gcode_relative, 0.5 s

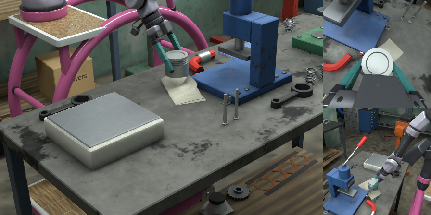R 85 510 84, -18 49 -86, 94 34 0, 76. Camera 1138 1729 756, -56 -69 -46, -77 64 -3

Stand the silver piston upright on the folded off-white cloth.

G91 G1 X0.6 Y-0.2 Z-12.1 A0.0 B0.0 C0.0 S65.8
